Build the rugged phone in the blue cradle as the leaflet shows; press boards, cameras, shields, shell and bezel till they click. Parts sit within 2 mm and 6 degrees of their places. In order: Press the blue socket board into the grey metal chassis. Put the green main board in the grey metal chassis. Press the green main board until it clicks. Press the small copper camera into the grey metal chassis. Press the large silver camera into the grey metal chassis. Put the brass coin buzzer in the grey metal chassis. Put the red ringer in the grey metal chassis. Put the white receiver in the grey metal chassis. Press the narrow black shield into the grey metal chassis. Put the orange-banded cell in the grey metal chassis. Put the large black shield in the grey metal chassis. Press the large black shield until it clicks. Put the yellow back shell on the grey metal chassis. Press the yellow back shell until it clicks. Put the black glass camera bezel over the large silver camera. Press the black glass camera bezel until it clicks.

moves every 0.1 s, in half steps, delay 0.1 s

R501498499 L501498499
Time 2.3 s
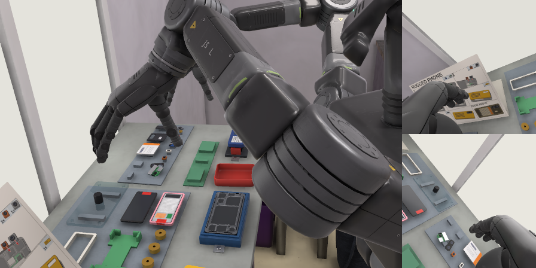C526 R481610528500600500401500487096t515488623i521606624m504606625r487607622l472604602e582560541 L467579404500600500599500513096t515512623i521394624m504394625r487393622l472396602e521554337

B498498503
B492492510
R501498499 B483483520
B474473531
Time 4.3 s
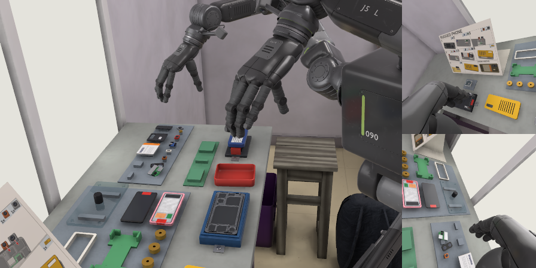C526 R476610540500600500416500445096t515488623i521606624m504606625r487607622l472604602e561560595 L516579422500600500584500555096t515512623i521394624m504394625r487393622l472396602e594554384

hold
hold
hold
hold
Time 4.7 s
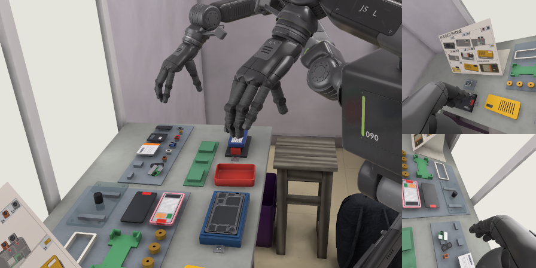C526 R476611540500600500416500446096t515488623i521606624m504606625r487607622l472604602e561560596 L516579423500600500584500555096t515512623i521394624m504394625r487393622l472396602e593554384

hold
hold
hold
hold
Rm500498500
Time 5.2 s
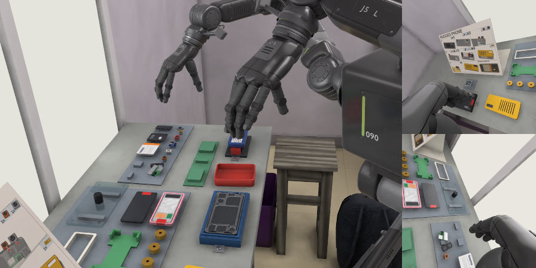C526 R476610540500600500416500445096t515488623i521606624m504606625r487607622l472604602e561560596 L516579422500600500584500555096t515512623i521394624m504394625r487393622l472396602e594554384

Ri498500500m500481499r500489501l500498501
Ri496500500m500456485r500458494l502476507
Ri495500500m502444462r502436467l506446496
Rm502457456r503447447l507438468
